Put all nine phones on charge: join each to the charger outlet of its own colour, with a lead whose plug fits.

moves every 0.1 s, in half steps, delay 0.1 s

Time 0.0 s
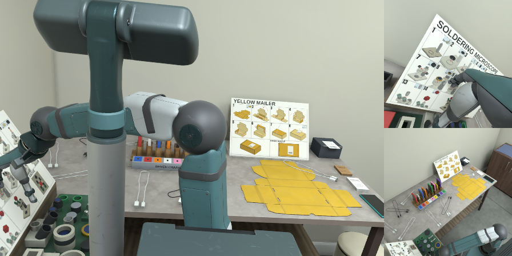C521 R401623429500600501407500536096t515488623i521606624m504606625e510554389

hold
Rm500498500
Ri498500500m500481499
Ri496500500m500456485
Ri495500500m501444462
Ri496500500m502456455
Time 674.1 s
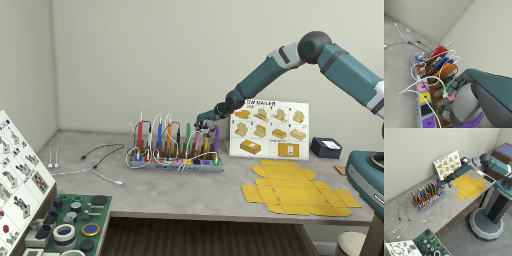C521 R525632573494600506431491572002t519533607i518557608m507545563e597525503

R487484541486528517500t500514492i503485491
R497492532489528518500
R502496527489528520500t500513493i503486492
R505500524492528521500
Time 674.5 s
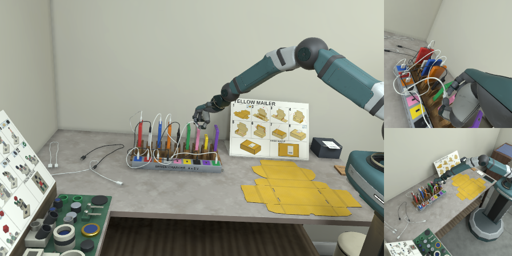C521 R521628582482598497450494586002t519533607i519557609m507545563e597530506

R507502523492528523500
R507502523490528524500
R507500523490526522500
R507500523490526522500
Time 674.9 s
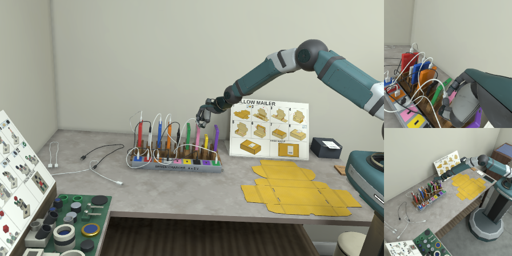C521 R522628587465594495470494595002t518533607i518557609m507545563e599531508

R507502523490526524500
R507502523490526524500
R507502523490526524500
R506502521490524524500
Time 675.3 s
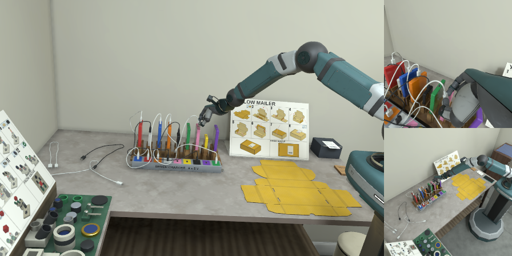C521 R522628592449586497491498600002t518533607i518557609m507545563e600533510

R506502521492522523500
R506502513496514514500
hold
hold
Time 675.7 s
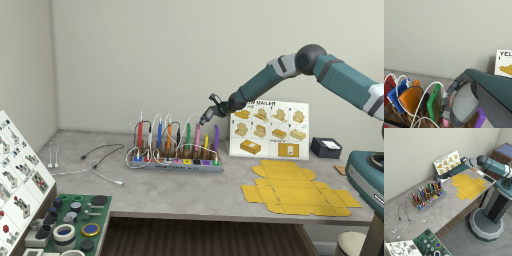C521 R523628596436577501506504600002t518533607i518557609m507545563e600535511

R500500500500500500500
R497500503
R476500511504492493500
R453500518508482485500
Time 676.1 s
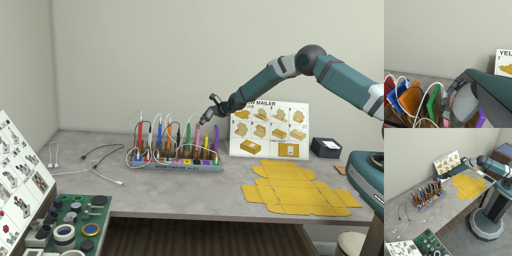C521 R522628597436577501506504600002t518533607i518557609m507545563e600535512

R442502521509478481500
R442502521509480483500
R451504519509482487500t500514492i503485490
R465508515507486489500t501517490i504483488
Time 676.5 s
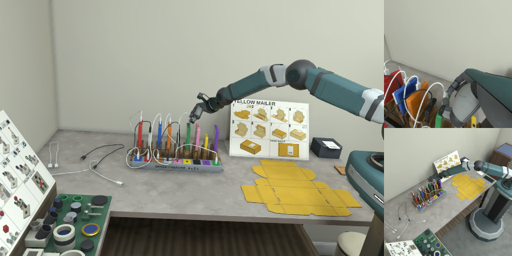C521 R511629601447585497490498599002t518533607i518557609m507545563e596548513

R481514508
R494518502502498499500t500513493i502486491m500500499
R504512499
R510506499
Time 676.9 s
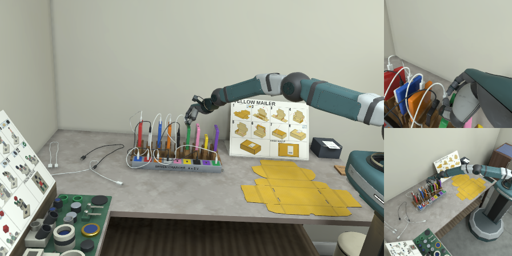C521 R507633603451587496485496599002t518533607i520557609m507545562e594558513

R513502500500502500500
R513502500
R513498502500502500500
R515498502
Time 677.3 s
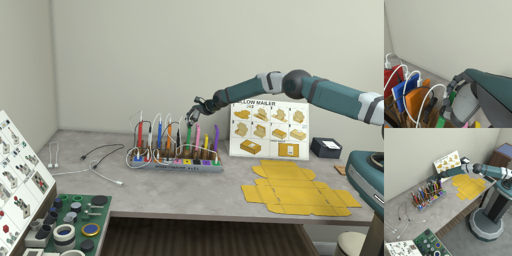C521 R510633603451587497486495599002t517534607i521556609m507545562e595556514

hold
hold
R498492501t503513493m500500501
R498486501498500501500
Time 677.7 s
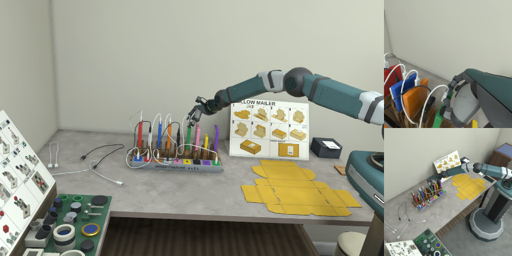C521 R511633603451587497486495599001t516534607i521556609m507545562e595554514

R501488502493502496500
R501494504485504492500
R501498504483506491500
R501498504483506492500
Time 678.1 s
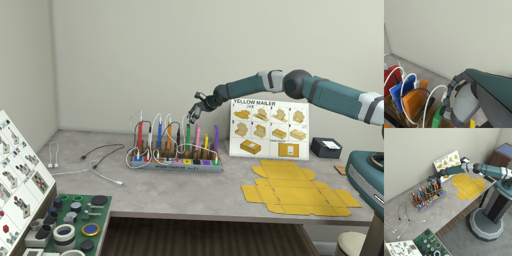C521 R511631603454588492489503599002t516534607i521556609m507545563e595556514

hold
R502500499498500499500
hold
Rt504513492
R502500501
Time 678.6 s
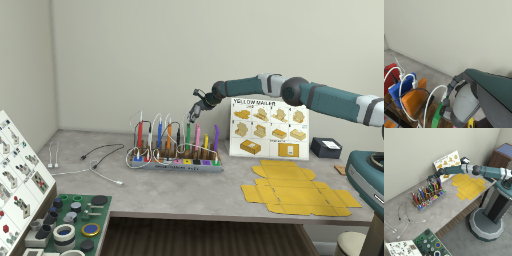C521 R512631603456589487491510599002t516534607i521556609m507545563e595563515

R521500502505502503500
R542498500510504505500
R552496499511504507500t504514491i501486490
R554498499512504507500t505517489i502484488
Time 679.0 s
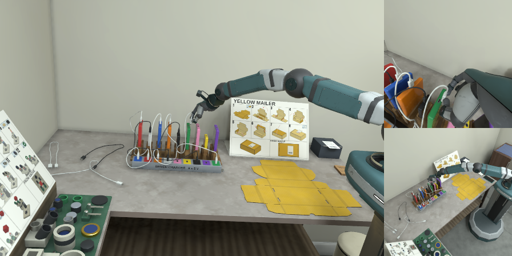C521 R516631604454588491492506599002t517534607i521556609m507545563e597553515

R549504498512504507500t504520487i503482486
R543510498510504505500t500513493i502489494m500500499
R527524498505502503500t500515492i503487493
R510528499t498501502i500501503m499499512
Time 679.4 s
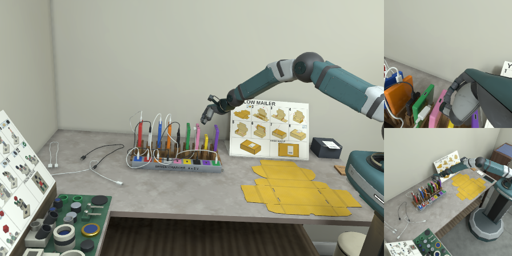C521 R527631604449586500495497600000t520539604i520550604m507545563e601541515

R502518499500500500500t498503502
R500504500
Rt500506497i501494497m500500503
R502502493501496498500t501508494i501491494m500500499
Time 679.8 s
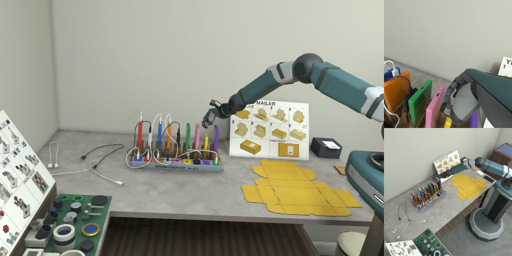C521 R528635603449586501495496600000t518540607i520552608m506544574e601543515

R507512473507488489500t500501498i500498497m500500499
R512520455509480483500t500492500i499510500
R514522448511476480500t499485501i497517501m500500501
R512524449513476480500i498516501
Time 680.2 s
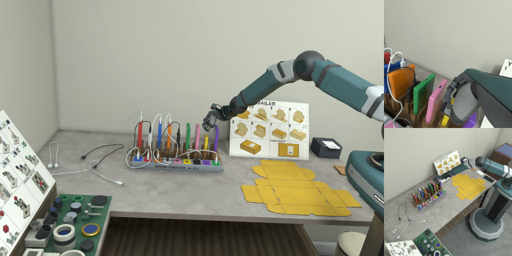C521 R530638598455589501486492599000t518539606i520552607m506544573e601540514

R512524449513476481500t500491502i498509501
R514526448513476481500t500497500i499503500
R514530450513474480500
R513538459509478483500t500500499
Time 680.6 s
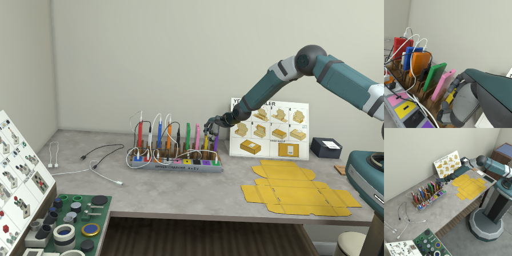C521 R533643587468595503467486593014t517526607i518567608m506544574e600535512

R508550477507486488500
R502556493502492493500
R499548502501498498500
R500532506
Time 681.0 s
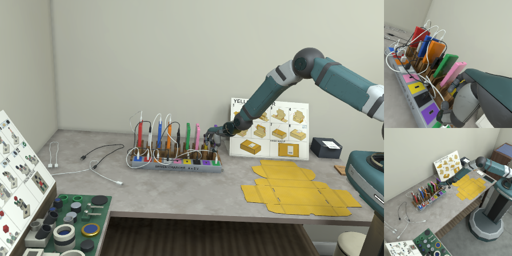C521 R536654582478597505454485588014t517526607i517567608m506544574e599539512

R501516504
hold
hold
Rt500502500i500498500
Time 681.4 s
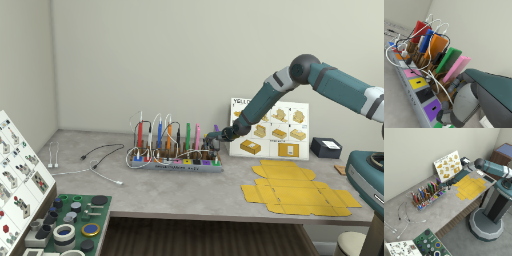C521 R536658582477597506454484588014t517526607i517567608m506544574e598543513

Rt500505500i500495500
hold
Ri500495500
Rt500502500i500495500
Ri500495500
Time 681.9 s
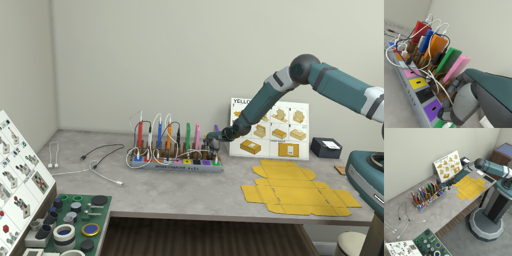C521 R536658582477597506454484588007t517531607i518562608m506543574e598543513

Rt500497500i501495500
Ri501495500
Ri501495500
Ri500495500
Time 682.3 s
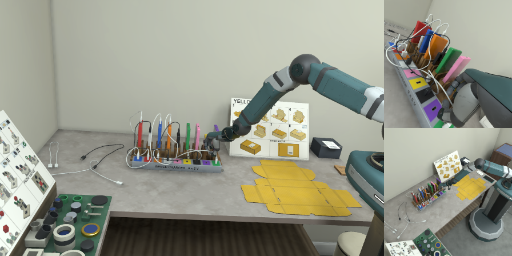C521 R536658582477597506454484588006t517529607i519557608m506543574e598543513

Ri500495499
Ri500495499
Ri501495499
Ri501495499
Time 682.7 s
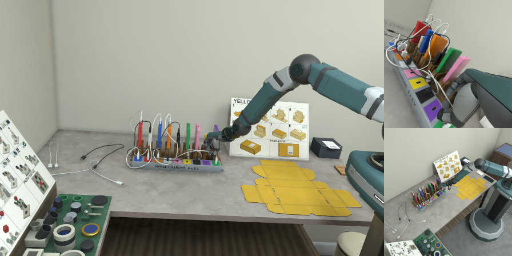C521 R536658582477597506454484588004t517528607i519552608m506543574e598543513

Rt500503499i500498499
Rt500501500i500499499
Rt500505500i500499499
Rt500505500
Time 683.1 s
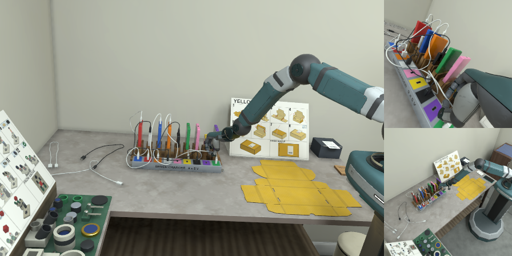C521 R536658582477597506454484588001t517530606i520549607m506543574e598543513

hold
Rt500505500
Rt500506500
hold
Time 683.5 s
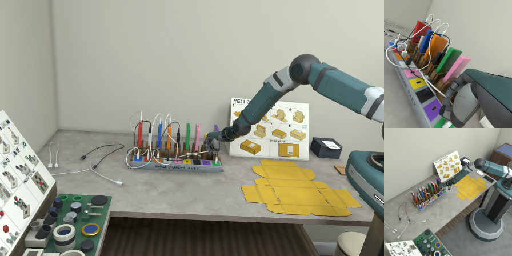C521 R536658582477597506454484588000t517534607i520549607m506543574e598543513

Rt501502499i500499499
Rt501507496i501493496m500500499
Rt502512492i502489492m500500497
Rt503516491i503486490
